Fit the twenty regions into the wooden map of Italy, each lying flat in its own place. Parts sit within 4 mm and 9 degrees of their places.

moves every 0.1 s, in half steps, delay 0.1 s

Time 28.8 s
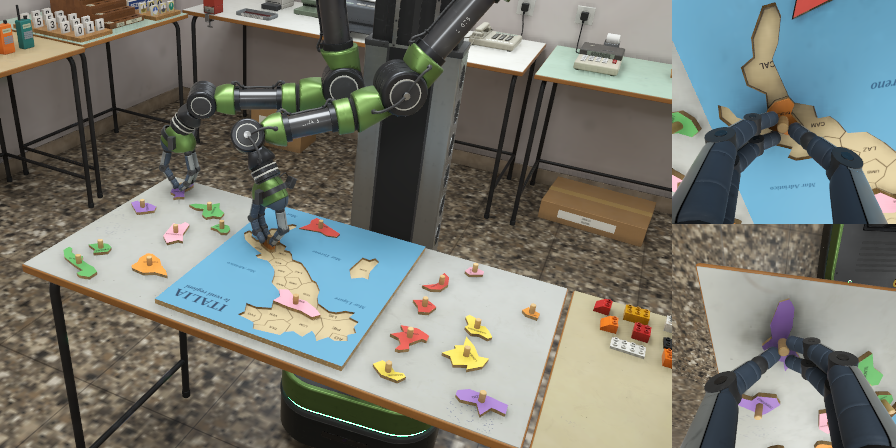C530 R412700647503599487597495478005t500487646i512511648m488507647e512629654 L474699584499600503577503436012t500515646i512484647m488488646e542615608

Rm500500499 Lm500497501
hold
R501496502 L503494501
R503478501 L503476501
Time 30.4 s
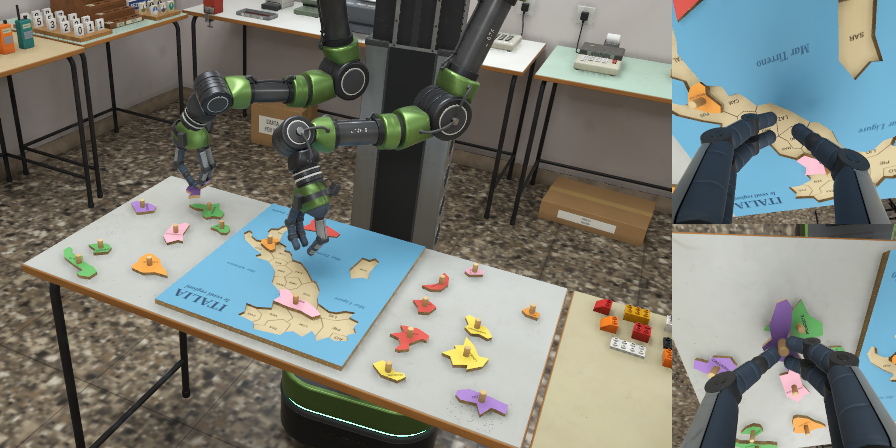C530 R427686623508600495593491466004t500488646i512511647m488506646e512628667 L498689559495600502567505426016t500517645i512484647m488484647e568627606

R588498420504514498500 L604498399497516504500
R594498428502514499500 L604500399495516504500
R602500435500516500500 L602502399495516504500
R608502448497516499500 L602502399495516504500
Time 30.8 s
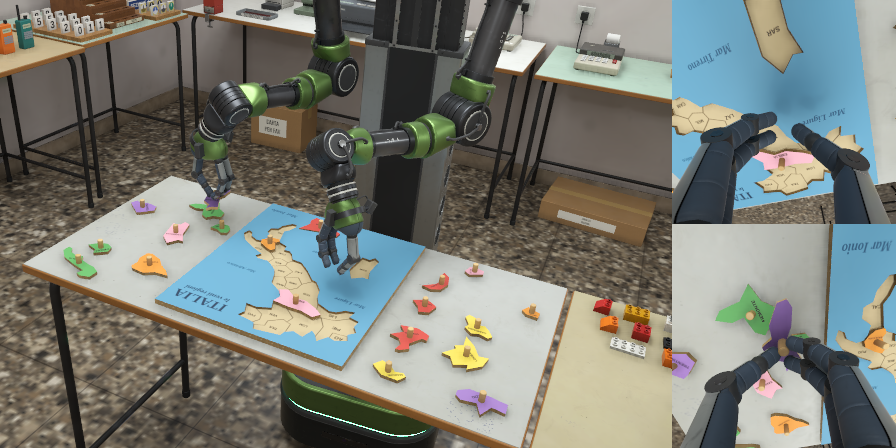C530 R441686610509600497590491458004t500488646i512511647m488506646e505629672 L514689542493600502560506420016t500517645i512484647m488484647e578629606

R612506457494516501500 L600504398495516504500
R614508469492514502500 L602506399495514504500
R616510477490514503500 L601508400495514504500
R609510487490514503500 L593508408495514504500
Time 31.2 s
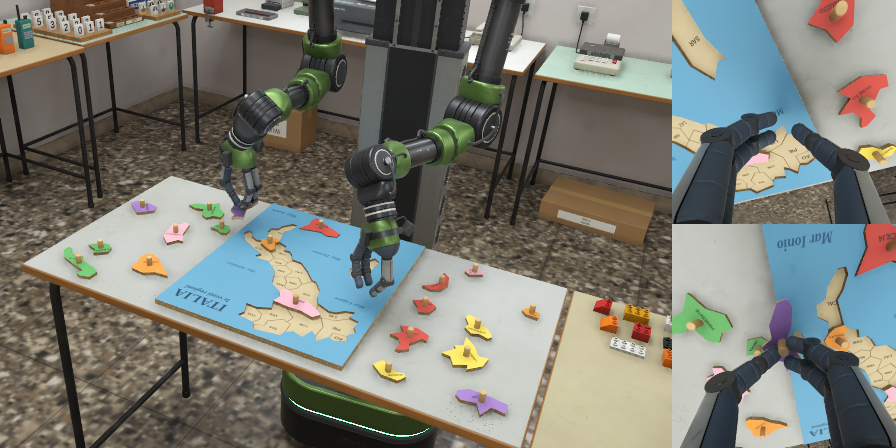C530 R459687602507600495586491451004t500488646i512511647m488506646e499628677 L531690526490600501553506415016t500517645i512484647m488484647e584630605

R597510493490512503500 L582508421495512503500
R577508498491510500500 L563508438495510503500
R555506500493506499500 L545506456
R534502501496504500500 L527502474498504501500
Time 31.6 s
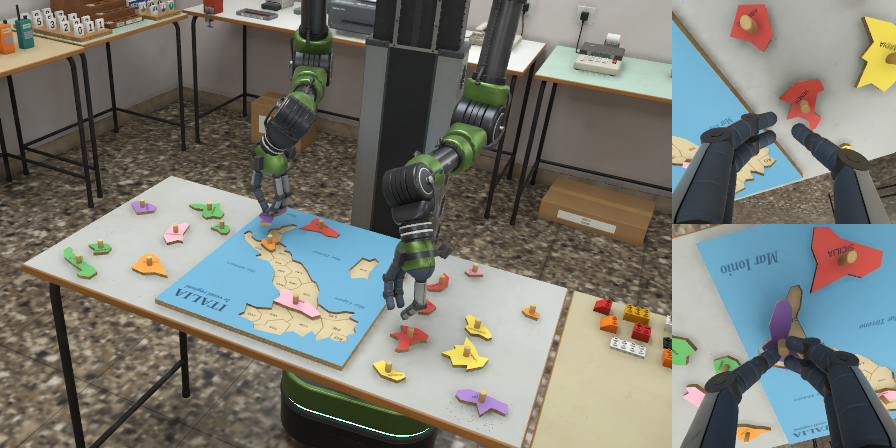C530 R476689600503599489583491445004t500488646i512511647m488506646e491627683 L545691511488599500546506411016t500517645i512484647m488484647e586630602

R516500501497502499500 L513500489
hold
hold
hold
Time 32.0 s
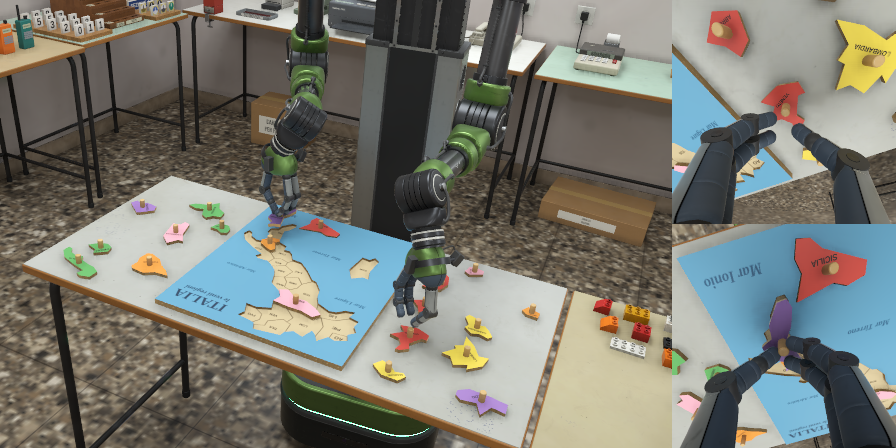C530 R479689600503599487582490444004t500488646i512511647m488506646e490627683 L548692508487599500545505411016t500517645i512484647m488484647e586630601

hold
hold
hold
L499498503
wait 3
R503518501498504505500 L501510502
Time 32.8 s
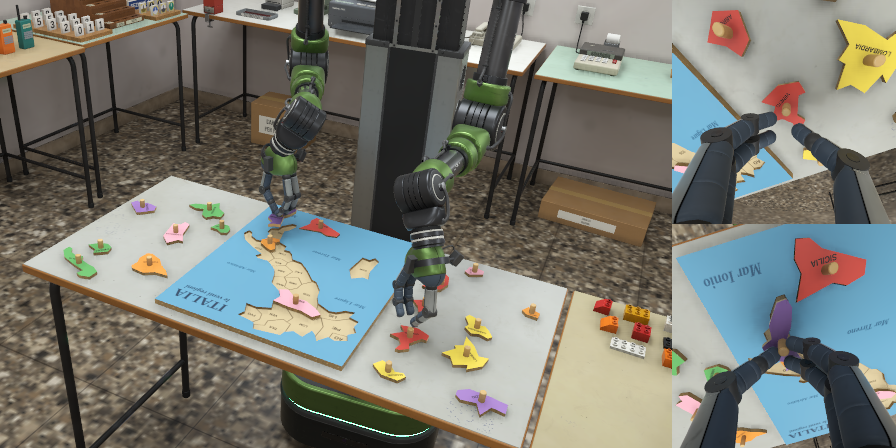C530 R479689599504599487582489444004t500488646i512511647m488506646e490627683 L548692509488599500545505411016t500517645i512484647m488484647e586630601

R504536500497506508500 L503522501
R504548500497506508500 L503532501
R503546501 L502534499
R502534504 L501530502
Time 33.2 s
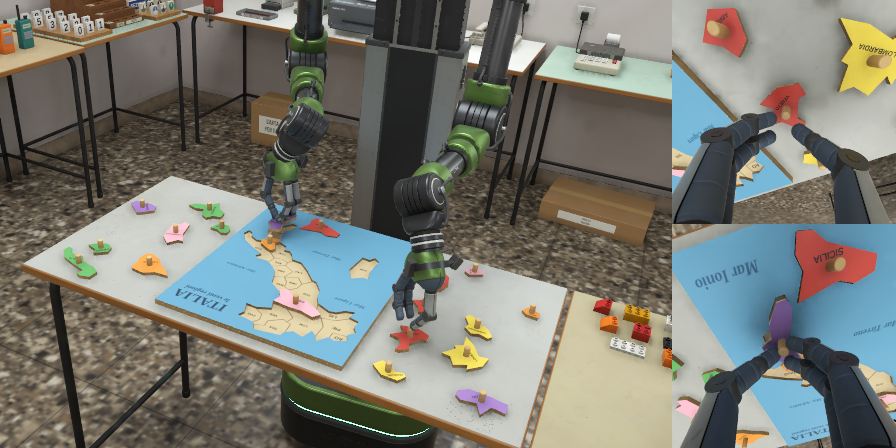C530 R479693599500599486581491442004t500488646i512511647m488506646e489627683 L548695509488599500545505411016t500517645i512484647m488484647e586630601

R502522504500502500500 L501526502
R502512504 L501518502
R501508502 L501512502
L500506500
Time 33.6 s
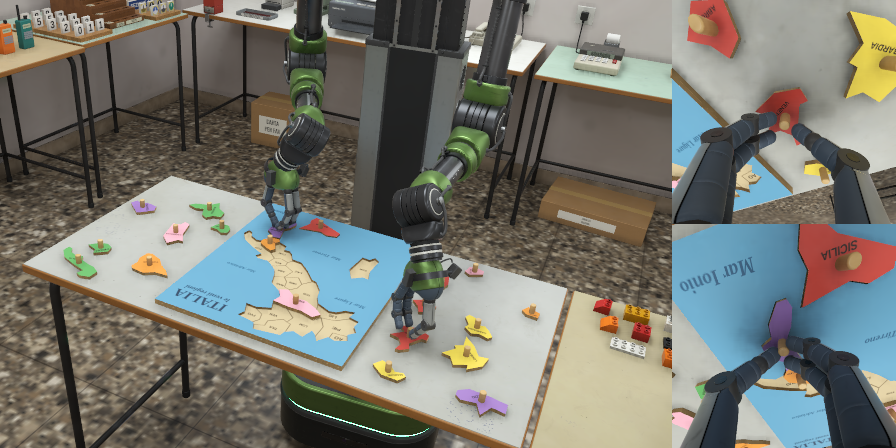C530 R479698599500599486580492441004t500488646i512511647m488506646e489627682 L548699509488599500545505411016t500517645i512484647m488484647e586630600

hold
hold
hold
hold
hold
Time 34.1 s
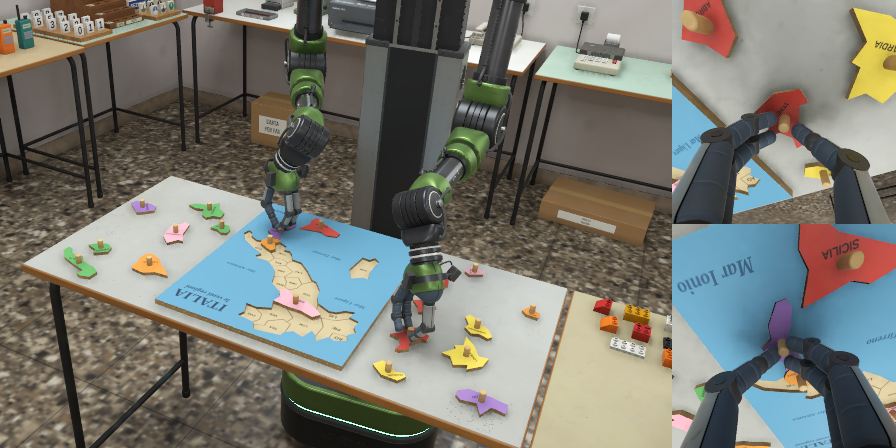C530 R479699599500599486580492441003t500488645i512511647m488506646e489627682 L548700508488599500545505411016t500517645i512484647m488484647e586630600

R499502503
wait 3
Rt500501500i500498500 Lt500496500i500505500m500505500
Rt500499500i500499500
Rt500498500i500501500m500502500 Lt500496500i500505500m500506500
Rt500497500i500503500m500503500 Lt500495500i500505500m500506500
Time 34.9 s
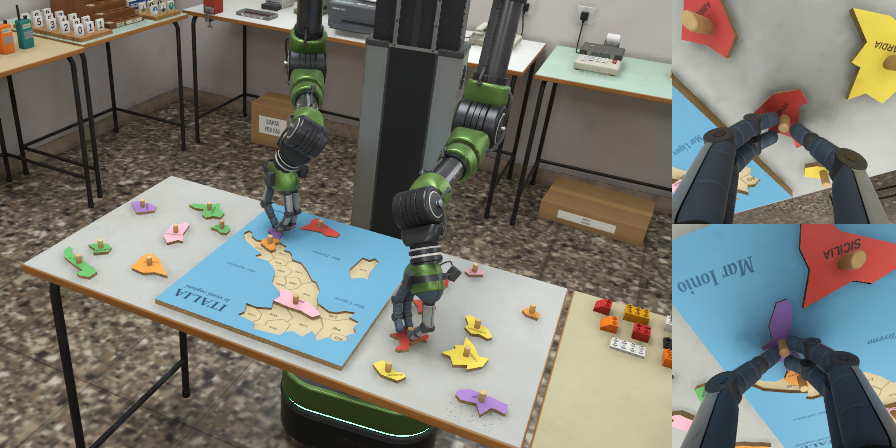C530 R479699600500599486580492441004t500488645i512512647m488506646e489627682 L548700508488599500545505411010t500514645i512487647m488488647e586630600

Rt500496500i500504500m500505500 Li500505500m500506500
Ri500504500m500505500 Lt500499500i500501500m500501500
Rm500506501 Lt500498499i500503499m500501499
Ri500501499 Li500503498
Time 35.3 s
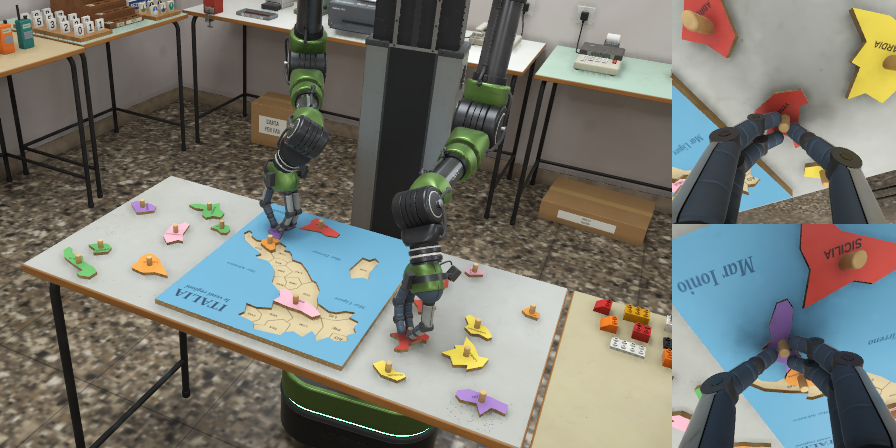C530 R479699600500599486580492441012t500484645i512515647m488511646e489627682 L548700508488599500545505411004t500512646i512489648m488493647e586630600

R500486500m500503501 L501488502t500496498i500505498m500502499
R500464500m500502500 L501468502t500496499
R496454502 L495448503
R487460506503500501500 L482438504500502500500
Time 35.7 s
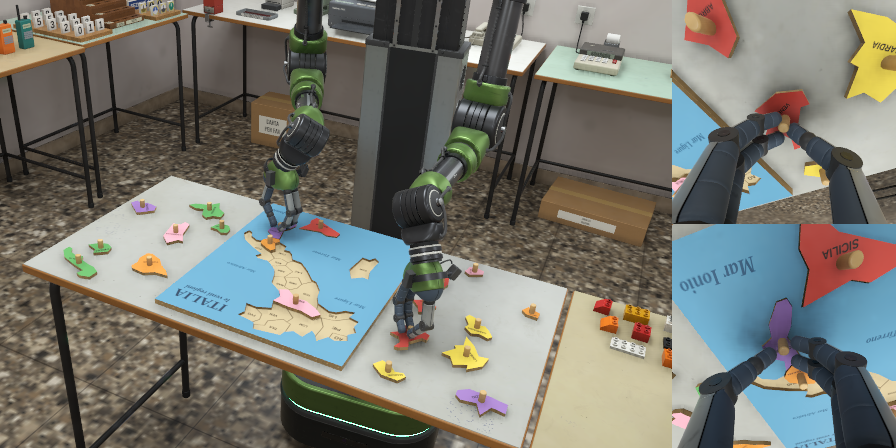C530 R479696599500599486580492441015t500483646i512516646m488515646e489627682 L548698508488599500545505411003t500511645i512489647m488494646e586630601

R472474511504500500500 L462442509500504500500
R452482516506500499500 L437452513502508499500
R433486521509502500500 L410464517502510499500
R414486524512502501500 L387474519502512499500
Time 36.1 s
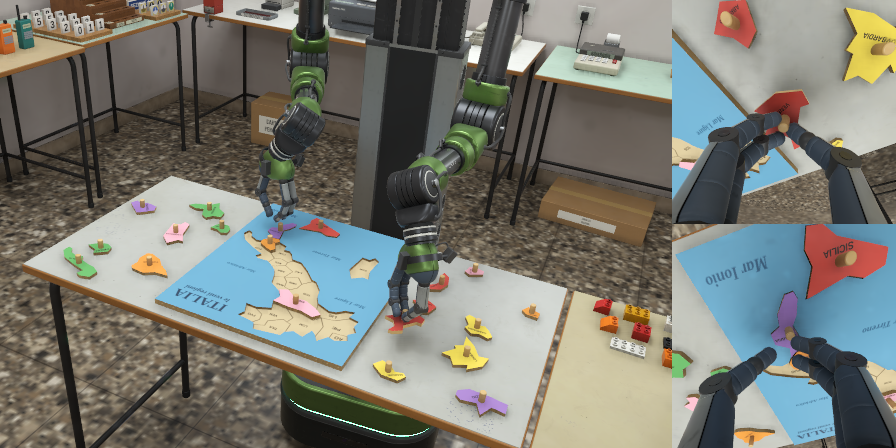C530 R475692601500599488580493441015t500483646i512516646m488516646e491627683 L543690509488599500543505410003t500511646i512489647m488495646e585630600

R403488525513502500500 L373484522504514498500
R398492527515502499500 L367488524504514500500
R398496532513502500500 L363494524504514500500
R398500538512502501500 L364498526504514500500
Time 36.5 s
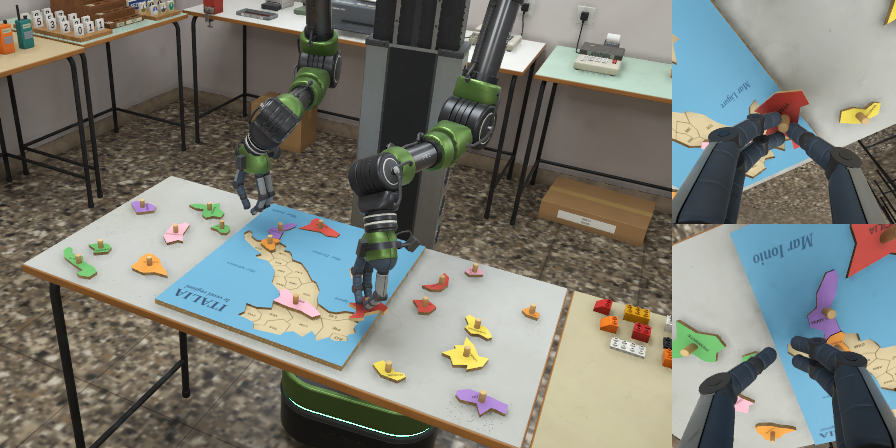C530 R461690604501600495580496440016t500483646i512516646m488516646e498628680 L524687512489599502537506407003t500511646i512489647m488495646e577627595

R403504547510502502500 L364502526504514500500
R407508556 L365504525503514501500
R419508562 L372508524503514501500
R431510564 L384510523503514501500
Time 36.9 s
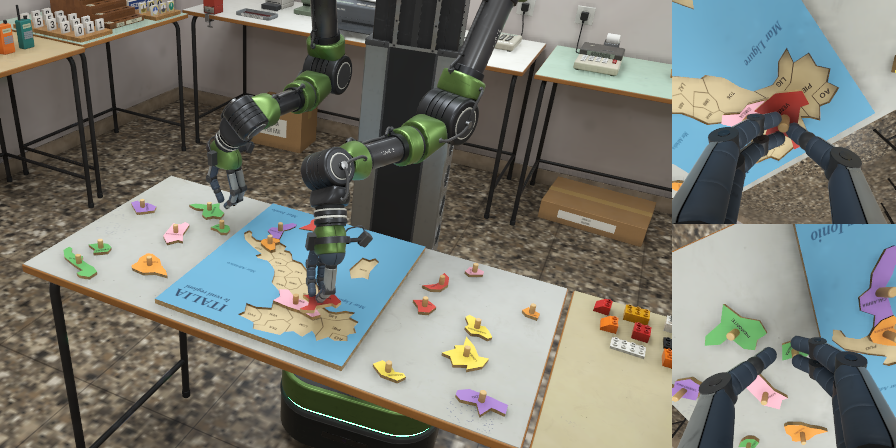C530 R444690611501600500579500439016t500483646i512516646m488516646e503629674 L501687516490599506529508405003t500511646i512489647m488495646e565622589

R448508558498500501500 L405508519503512501500
R465506548 L429506514
R480504532 L453504509501504502500
R493502517499502503500
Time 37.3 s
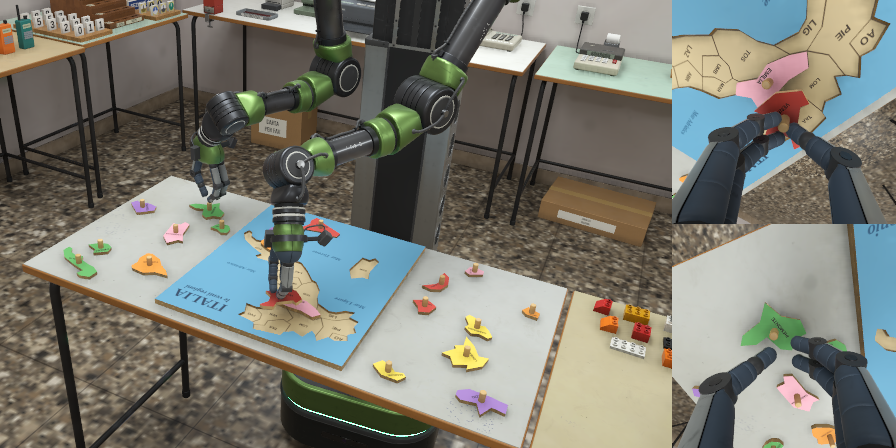C530 R434692621501600500579499439016t500483646i512516646m488516646e508628671 L484689519490599508523510403003t500511646i512489647m488495646e553615584

R499500507
hold
hold
hold
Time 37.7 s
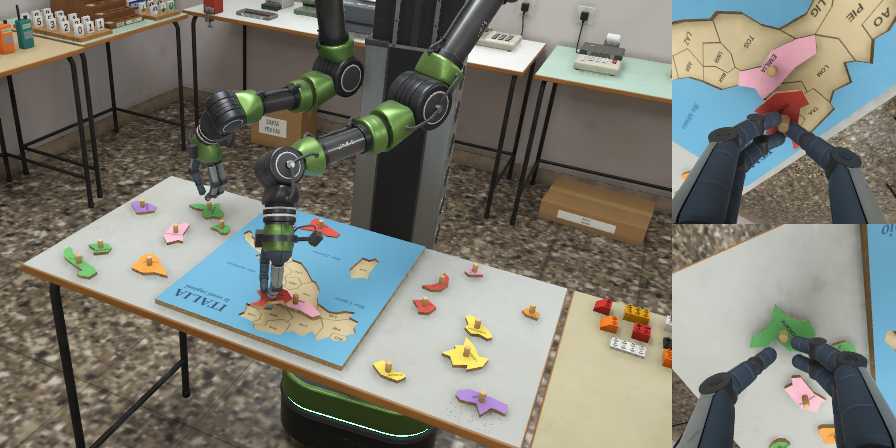C530 R433692623500600500578500438016t500483646i512516646m488516646e509628671 L481689520490599508522510403003t500511646i512489647m488495646e550613584

hold
hold
R503498501 L504498500
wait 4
R503508501 L504516503496500502500
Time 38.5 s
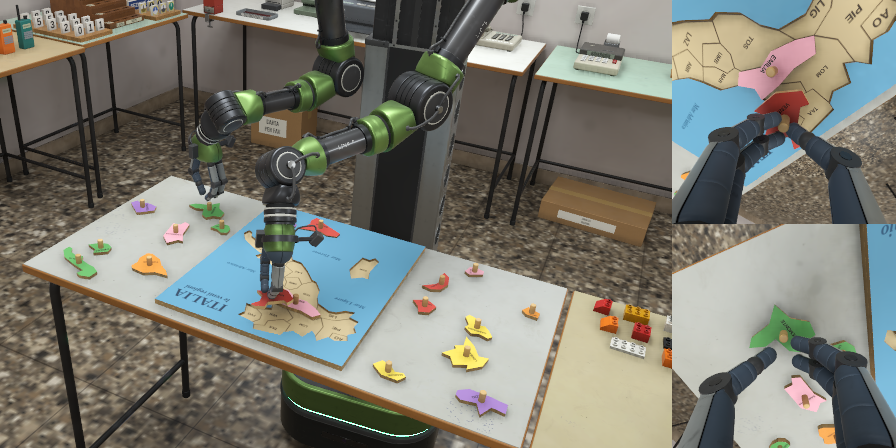C530 R433692623500600500578500438016t500483646i512516646m488516646e509628671 L481689520490599508522510403003t500511646i512489647m488495646e550613584

R503520501 L504534503495500504500
R503530501 L504548503495500504500
R503532501 L504546503
R503530501 L503534501
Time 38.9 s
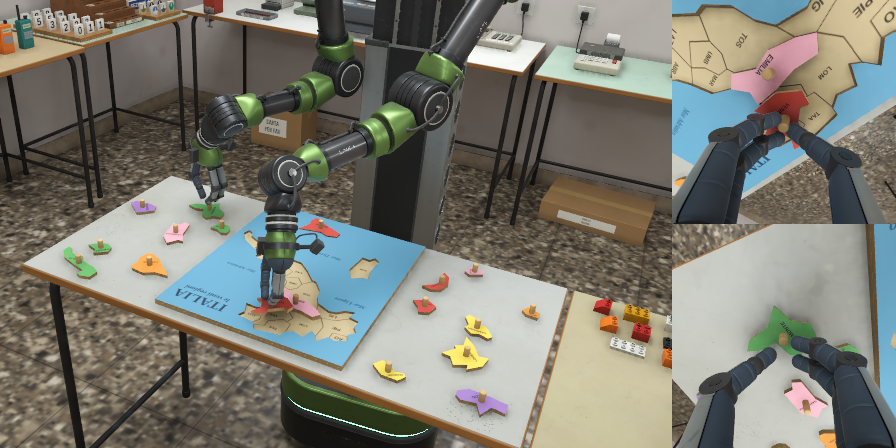C530 R433696623500600500578500438016t500483646i512516646m488516646e509628671 L481694520488599506522509403003t500511646i512489647m488495646e551613584

R501524502 L501522502
R501518502 L501512502
R501512502 L501506502
L503502501500502500500
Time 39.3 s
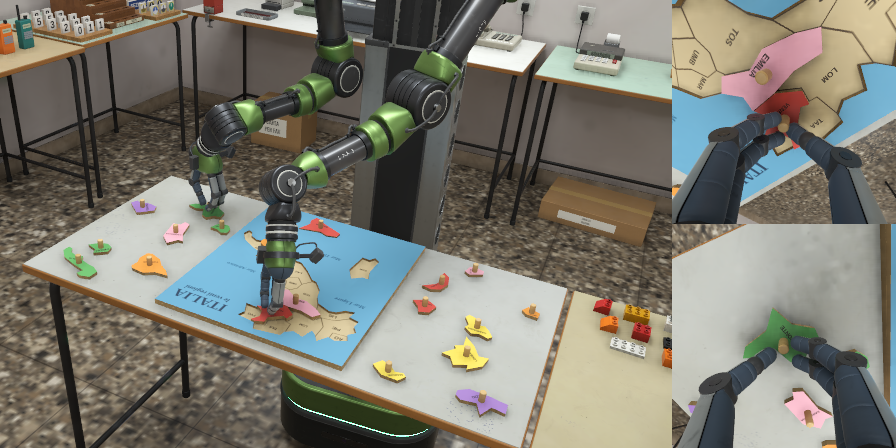C530 R433700623500600500578500438016t500483646i512516646m488516646e509628670 L481699520488599506522508403003t500511646i512489647m488495646e549612583

hold
hold
hold
Rt500504500i500496500m500496500 Lt500498499i500504499
Rt500505500i500495500 Lt500499500i500501500
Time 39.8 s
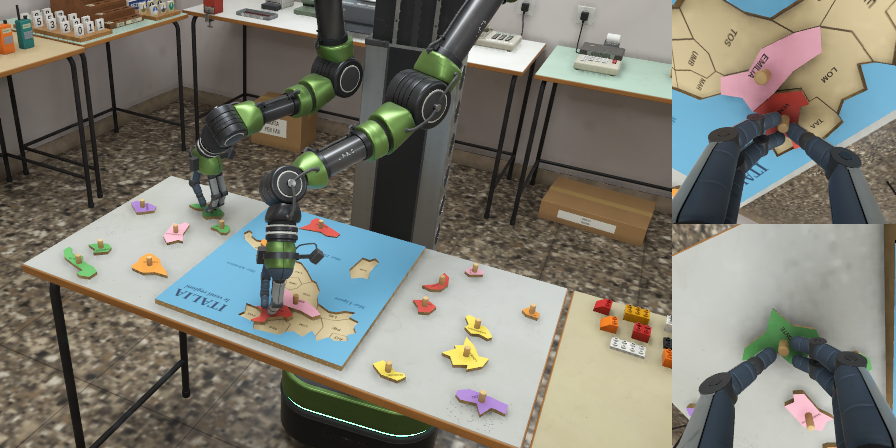C530 R433700623500600500578500438016t500483646i512516646m488516646e509628670 L481699520488599506521508403002t500511646i512489647m488495646e549612583

Rt500505500m500496500 Lt500501500i500499500m500499500
Rt500505500i500495500m500495500 Lt500503500i500498500m500497500
Rt500501500i500499500 Lt500504500i500497500m500496500
Rm500495500 Lt500505500i500496500m500495500
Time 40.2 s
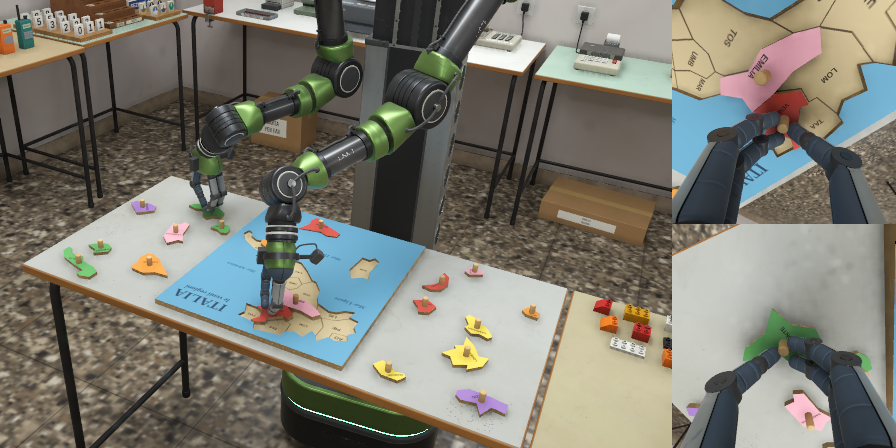C530 R433700623500600500578500438006t500488646i512512647m488511646e509628670 L481699520488599506521508403005t500512646i512487648m488494646e549612583

Ri500500499m500495500 L501498502m500492501
R503500501t500502499i500498499m500500499 Li500498499
Rt500504498i500497499m500500499 Li500500499
Rt500504499
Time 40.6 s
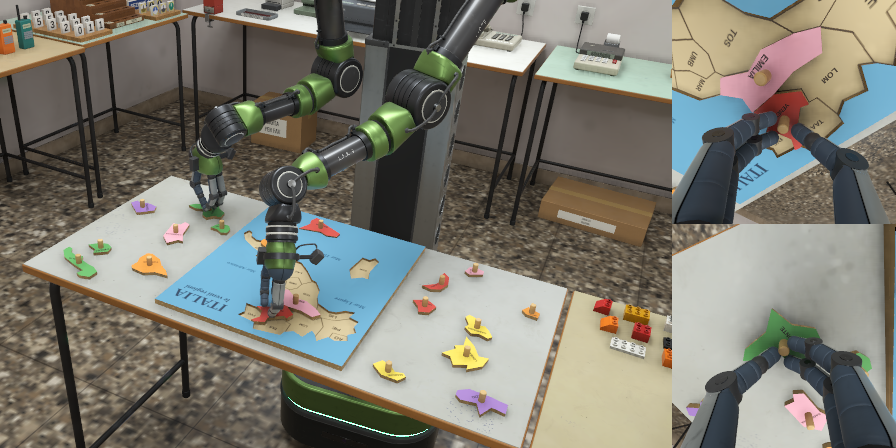C530 R433700623500600500578500438004t500488646i512512647m488506646e509628670 L481699520488599506521508403015t500517646i512484647m488486646e549612583

Rt500503499 L503494501m500499500
L503474501
R503494501 L504456500
R503476501 L512454503
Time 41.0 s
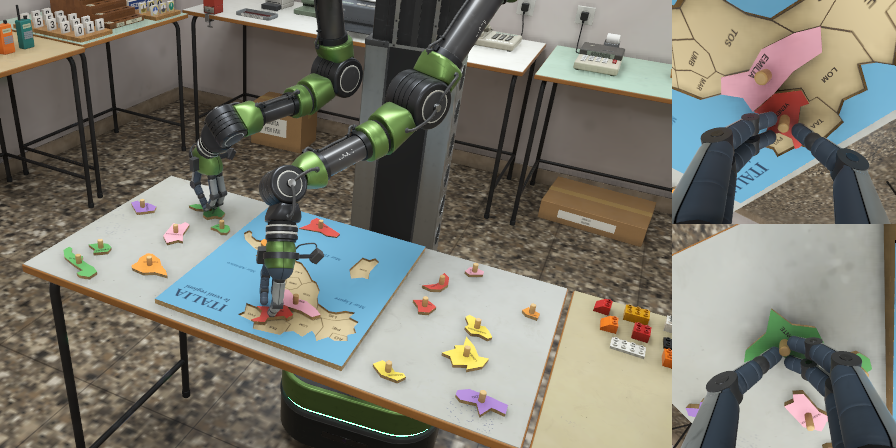C530 R433701623500600500578500438003t500489645i512512647m488507646e509628670 L481698520488599506521508403016t500517646i512484647m488485647e550612583

R503456501500498500500 L527466505500498500500
R506444490500496500500 L550480507
R516442477500492500500 L573486509500496500500
R528452453502486499500 L596490511500494500500
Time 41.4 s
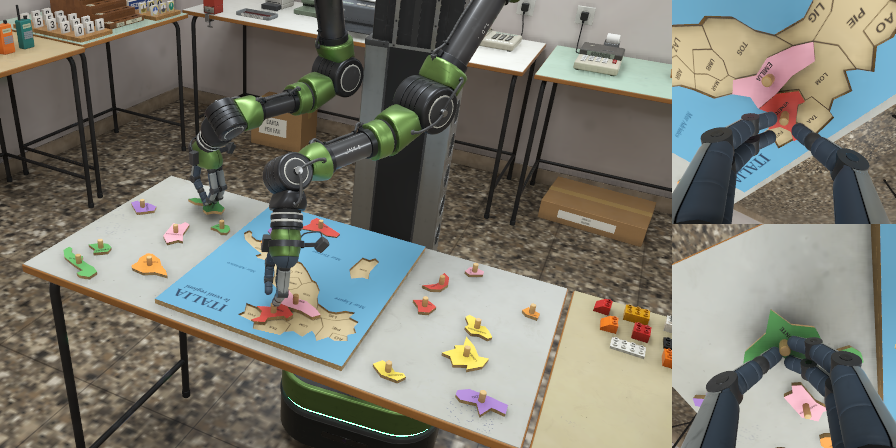C530 R433694622500600500579500439003t500489645i512512647m488507646e509628671 L486692520488599506522508403016t500517646i512484647m488484647e557618587

R542462431501482497500 L613490512498494501500
R557474410503476496500 L621490512498494501500
R568480396501470497500 L626492512499494498500
R577486387501466497500 L627492514499492498500
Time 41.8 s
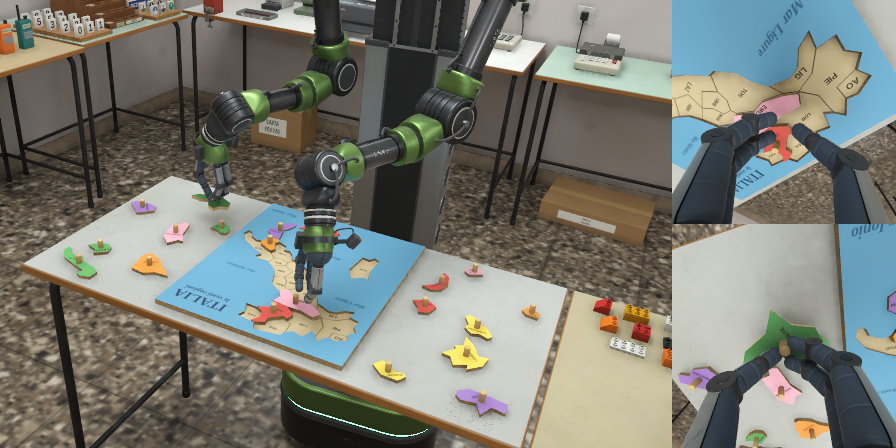C530 R440688610501600501585500447003t500489645i512512647m488507646e502629672 L503690522487599505525508403016t500517646i512484647m488484647e572626596

R583490387499466498500 L627494514499492498500
R585492386499466498500 L627494514
R587494387499466498500 L626494512500494500500
R588496388498466496500 L625496515500494500500
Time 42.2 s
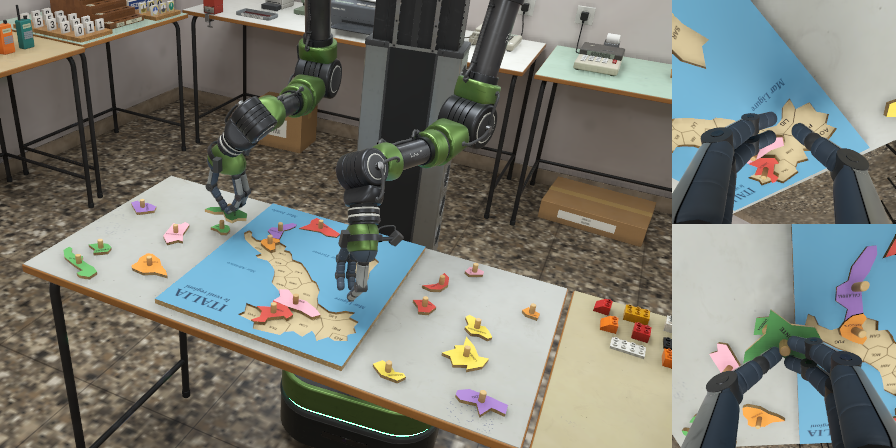C530 R453687592501600502594500465003t500489645i512513647m488507646e494631666 L524689524488599504529507404016t500517646i512484647m488484647e584630605

R588496388498466496500 L625498515499492498500
R587496391499466498500 L625498515499492498500
R586496389499466498500 L624498513497492499500
R586498389501466497500 L624500513
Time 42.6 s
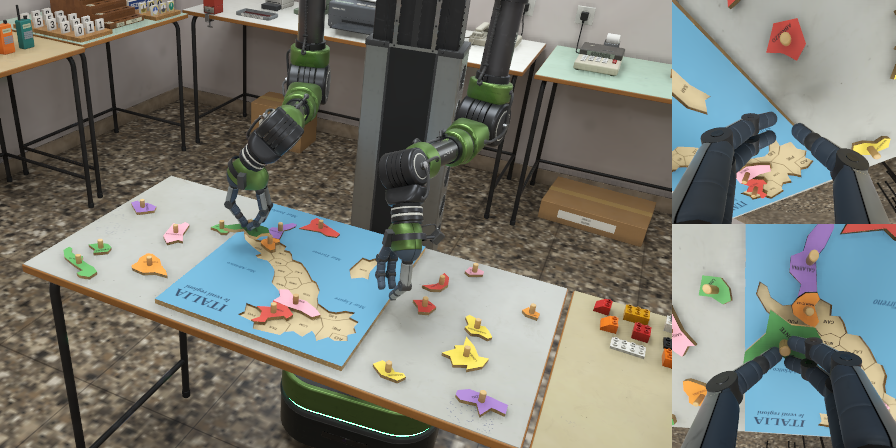C530 R465686576502600502598499481003t500489645i512512647m488507646e491632657 L542689526488599503532507406016t500517646i512484647m488484647e591631612

R586500389501466497500 L627500514497494499500
R586500388501464497500 L625502515499494498500
R586500388498464496500 L625502515499492498500
R586502388498466496500 L624502513
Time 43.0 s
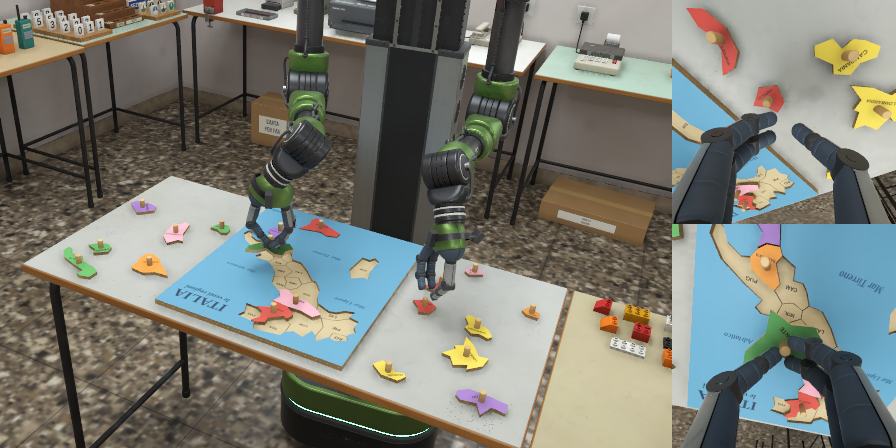C530 R479687558502600503600498500003t500489645i512512647m488507646e491631642 L562689528487599502536506407016t500517646i512484647m488484647e597632623

R584502388498466496500t500501500i500496499 L624504513499492498500
R584504388499466498500 L625504515
R584504388499466498500 L623506516497492499500
R584504388499466498500 L625506515497494499500
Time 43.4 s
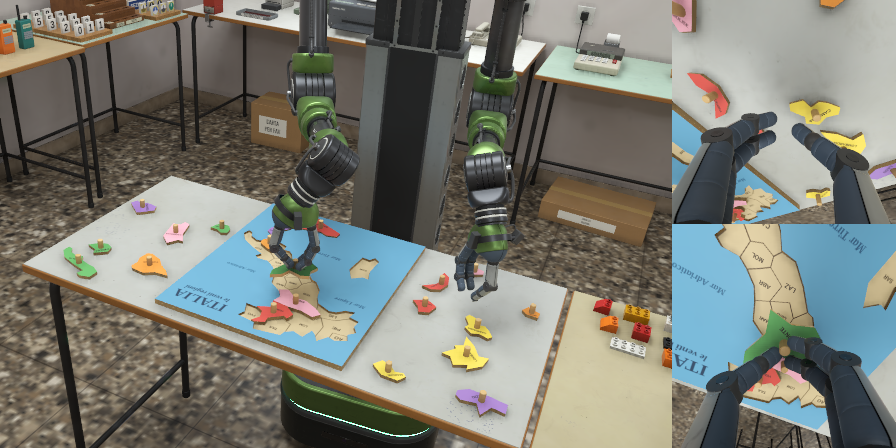C530 R495687537503600504597497522004t500489646i512512647m488507646e497626622 L585690530488599501539506408016t500517646i512484647m488484647e597631632

R582506389498466496500 L622506514497492499500
R576506399500468496500 L613506514
R566506412501472497500 L599506512499494498500
R552502433499478498500 L577506512
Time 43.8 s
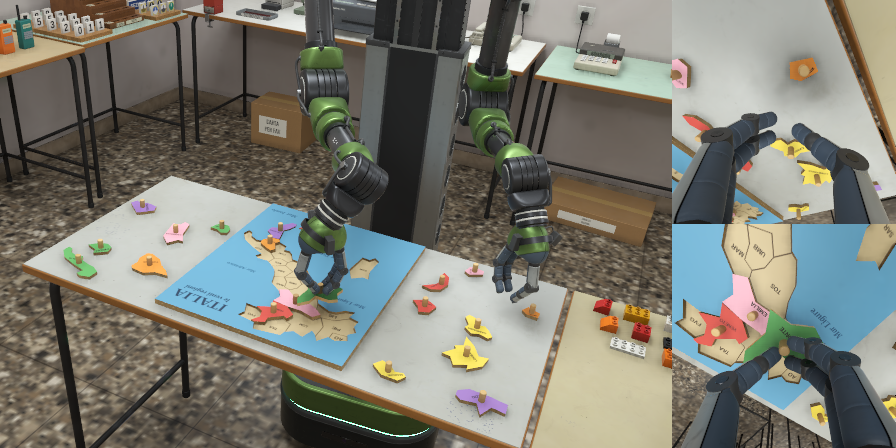C530 R506689521503600505593495538004t500489646i512512647m488507646e501620608 L602691532487599499543505410016t500517646i512484647m488484647e594630634

R536502451497486499500 L555504509
R520500473497492499500 L531500505500498500500
hold
L504498503
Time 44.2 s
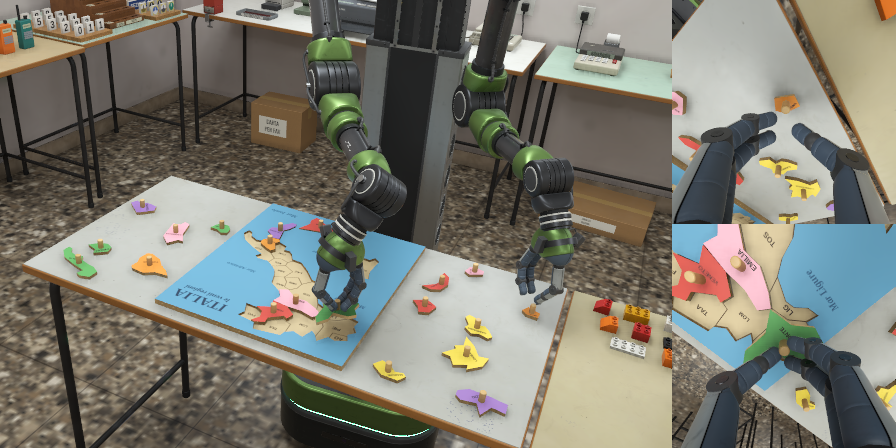C530 R514689511503600505588495547004t500489646i512512647m488507646e506612598 L613692533487599499544505410016t500517646i512484647m488484647e591630633

hold
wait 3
R497498504 L496498502
hold
hold
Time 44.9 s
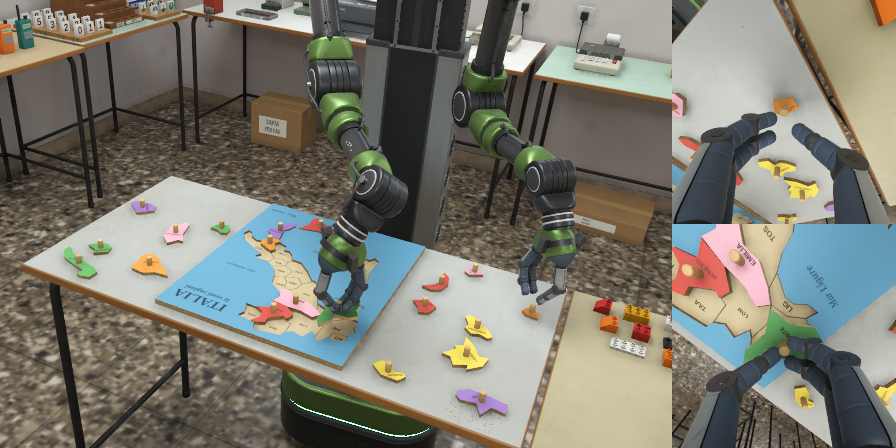C530 R514689511503600505588495547004t500489646i512512647m488507646e506612598 L613692533487599500545505411016t500517646i512484647m488484647e591630633

R497498504
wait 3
R499516503497498504500 L499508503
R500534504495498504500 L498520505
R502546504495498504500 L498530505
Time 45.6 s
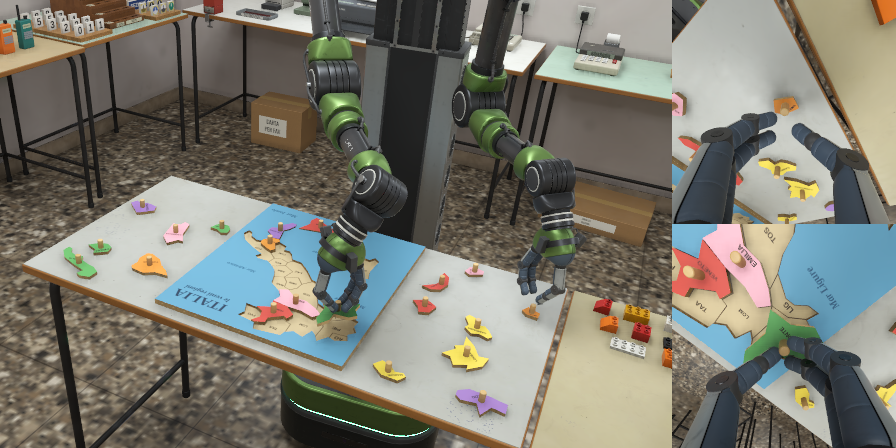C530 R514690511503600505588495548004t500489646i512512647m488507646e506612598 L613692533487599500545505411016t500517646i512484647m488484647e591630633

R501546502 L500534504
R499534503 L499530503
R499522503 L499526503
R499512503 L499518503
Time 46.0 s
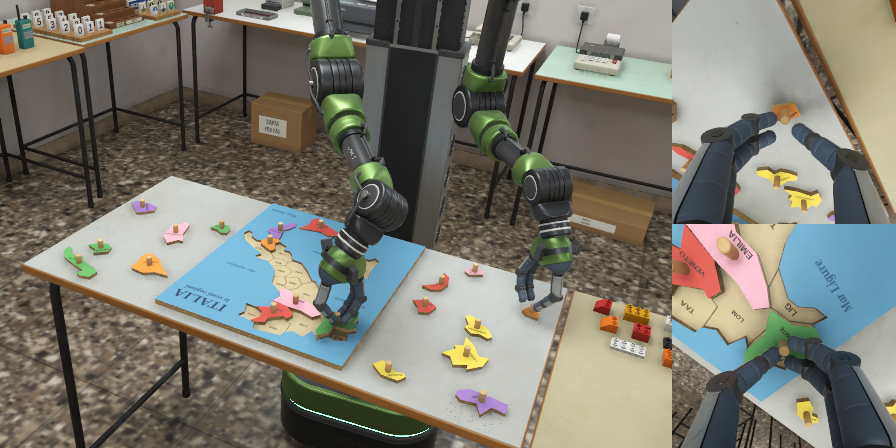C530 R514697511501600503588498548004t500489646i512512647m488507646e507611596 L613698533487599500544505411016t500517646i512484647m488484647e591630633

R499506503 L499512503
hold
hold
hold
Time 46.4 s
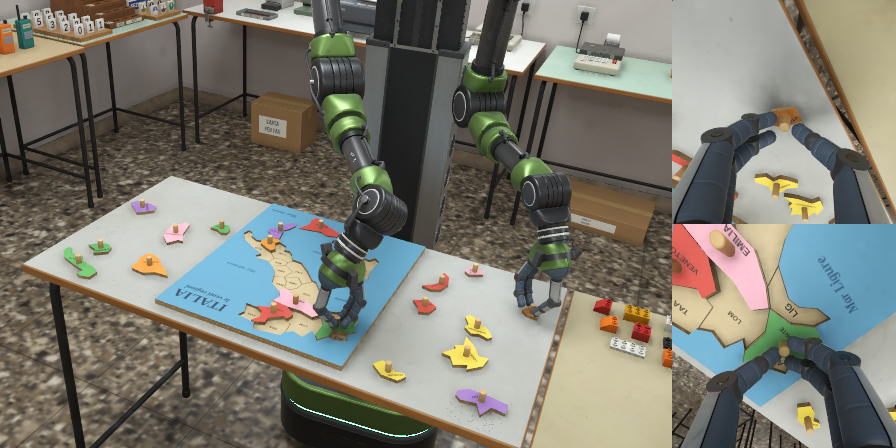C530 R514699511501600503587498548003t500489646i512512647m488507646e507610595 L613700533487599500545505411016t500517646i512484647m488484647e591630632

Ri500497499 Lt500495500i500504500m500504500
Rt500501500i500499500 Lt500494500i500505500m500505500
Rt500499500i500501500m500501500 Lt500494500i500505500m500505500
Rt500498500i500502500m500503500 Lt500494500i500505500m500505500
Rt500496500i500504500m500504500 Lt500499500i500501500m500505500
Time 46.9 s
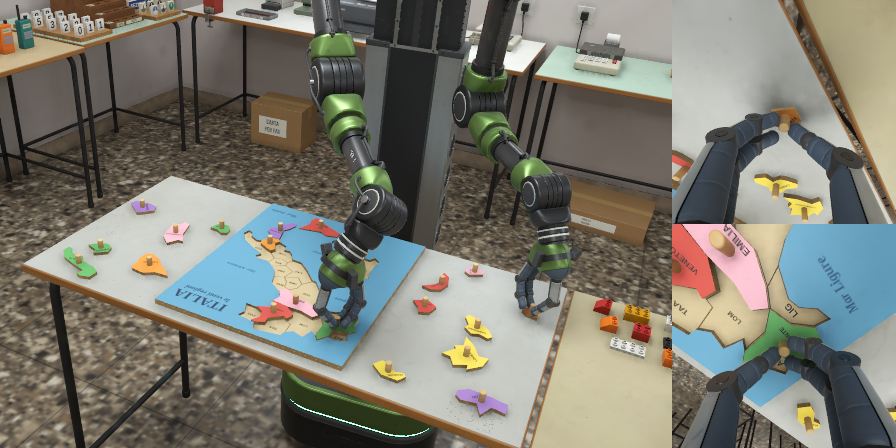C530 R514699511501600503588498548004t500488646i512512647m488507646e507610595 L613700533487599500545505411007t500512646i512488647m488489647e591630632

Rt500495500i500505500m500505500 Lm500505500
Ri500503500m500506501 Lt500496498i500503498m500501499
Ri500501500 Lt500495498i500504499m500500499
R498494501 L499496503
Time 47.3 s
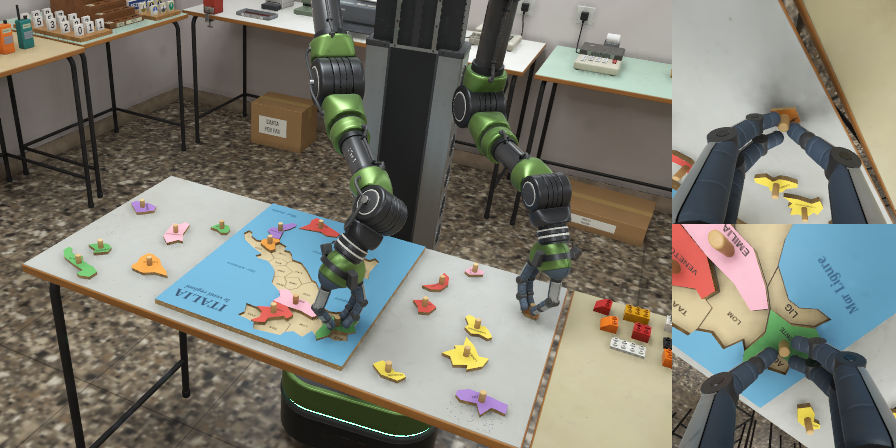C530 R514699511501600503588498548014t500483646i512517647m488512646e507610595 L613700533487599500545505411004t500511646i512488647m488493647e591630632

R498476501m500502500 L499478503
R496456502 L498458501
R488454508m500501500 L488442499499498498500
R476464514 L475440494500496500500
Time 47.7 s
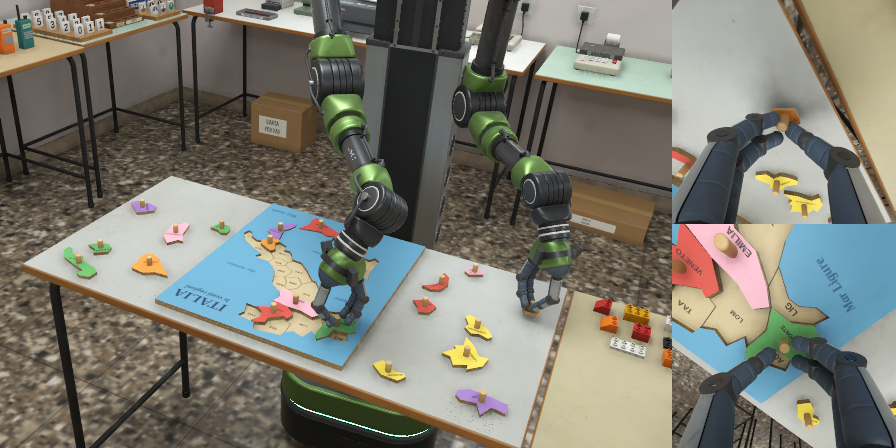C530 R514697511501600503588498548016t500483646i512517647m488515646e507611597 L613698533487599499545505411003t500510645i512487648m488493646e591630633

R451478528500498500500 L453450490500492500500
R430484534500496500500 L431460482500488500500
R406488545 L407472474502484499500
R389488551498496501500 L391480468502482499500
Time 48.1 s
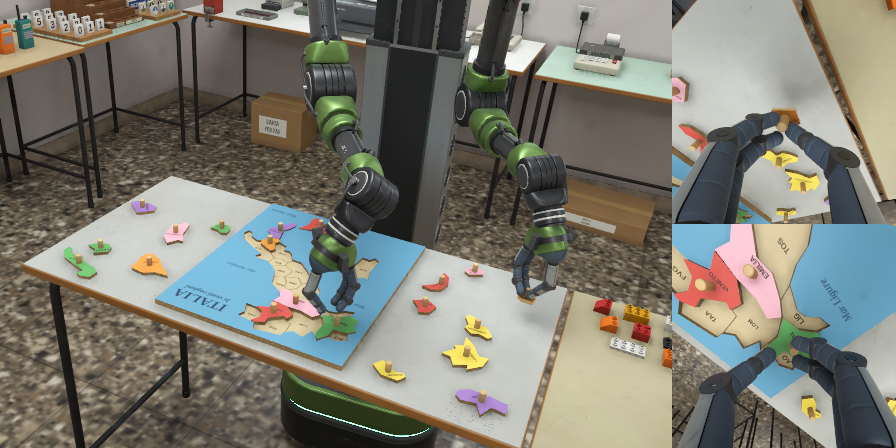C530 R506691515501600503587498549016t500483646i512517647m488516646e501618606 L605689531488599499549505413003t500510645i512487648m488493646e594631633

R379490558498496501500 L381486466503480501500
R376490560498494501500 L380490467501480502500
R376492560 L377492466501478502500
R376492560498494501500 L377492466501478502500
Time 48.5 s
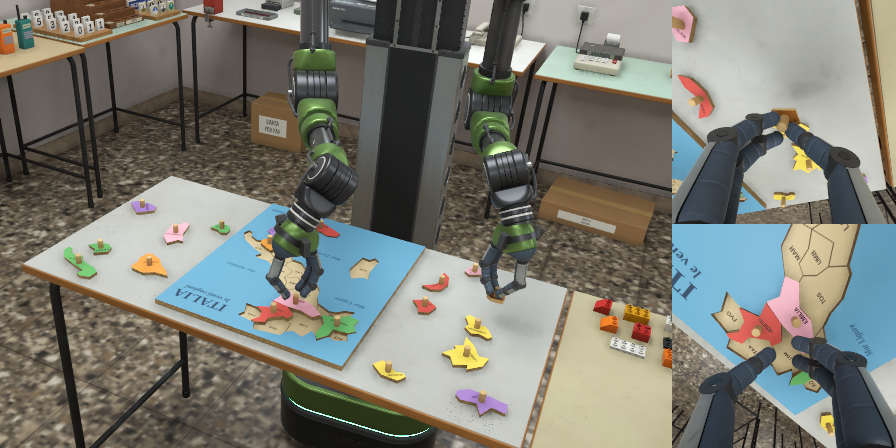C530 R490690522501600502586498551016t500483646i512517647m488516646e495624616 L589687526488599499557506418003t500510645i512487648m488493646e596631627

R378494559 L377494466503478501500
R376496560500496500500 L379496465503480501500
R376498560500496500500 L379498465503480501500t500498500i500505498
R376500560500494500500 L379498465501480502500
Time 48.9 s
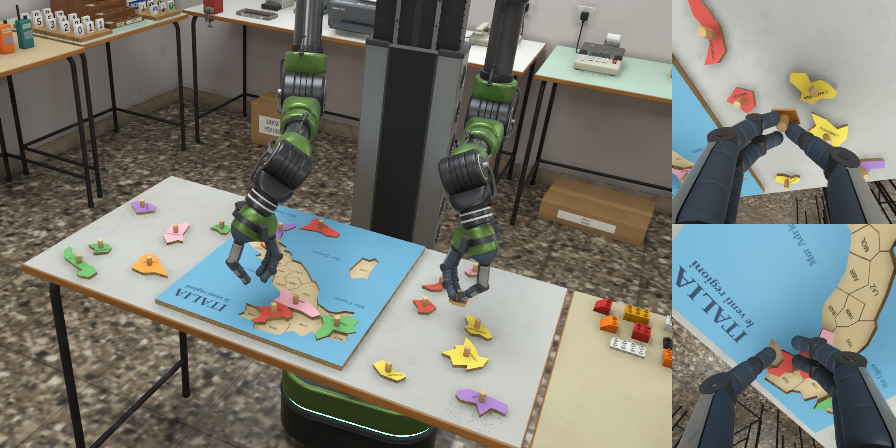C530 R469689531501600501584499554016t500483646i512517647m488516646e489628626 L569686520488599499566507425003t500510645i512487648m488493646e594632615

R378502559498494501500 L377500466501480502500
R378502559 L377500466501480502500
R378504559498496501500 L379502465503480501500
R378504559499496503500 L379504465503478501500
